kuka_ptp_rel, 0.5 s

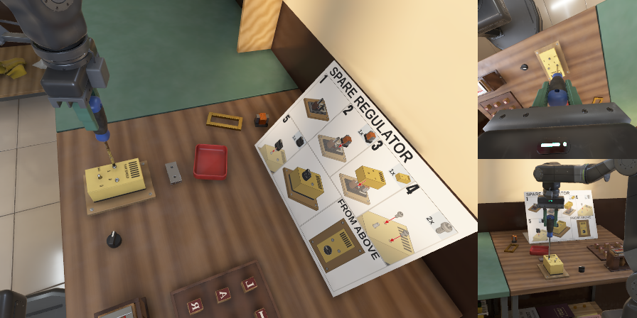R joints 46 20 75 0 84 57, 333 -375 969, 0 -1 -100, 97 -22 0, 32. Torso joints 274. Camera -70 -470 1363, 52 -27 -81, -30 -95 12

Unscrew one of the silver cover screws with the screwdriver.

PTP_REL {A1 -0.21, A2 0.16, A3 -0.21, A4 -0.18, A5 0.13, A6 -61.60}
GRIP(22.3)
